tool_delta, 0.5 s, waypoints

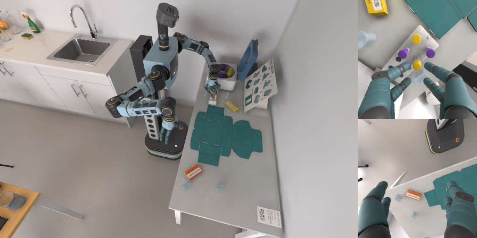R -52 823 544, 0 100 0, 56 0 83, 112, tips 19 -66 131, 19 66 131, -19 66 131, -19 -66 131. L 262 1009 1086, 0 100 0, -87 0 -49, 25, tips 19 21 131, 19 -21 131, -19 -21 132, -19 21 132. Base. Camera 1094, -1 79 61, 100 1 0

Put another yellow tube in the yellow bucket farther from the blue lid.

R500500500t500500500i500500500m500500500r500500500 L500500500499500501490t500496500i500505500m500506499r500494499 B500500500
